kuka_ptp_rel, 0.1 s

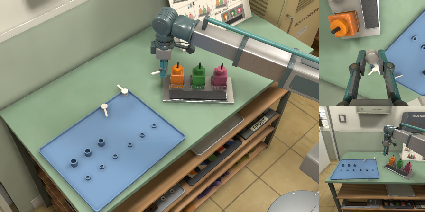R joints -22 96 133 133 0 -96 -18, 717 276 148, 0 0 -100, -65 76 0, 24. Torso joints 612. Base. Camera -8 992 1184, 46 -44 -77, -68 -73 1

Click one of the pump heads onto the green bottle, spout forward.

PTP_REL {A1 0.57, A2 0.19, A3 -3.0, A4 -3.0, A5 0.00, A6 -0.22, A7 -4.30}
GRIP(16.0)
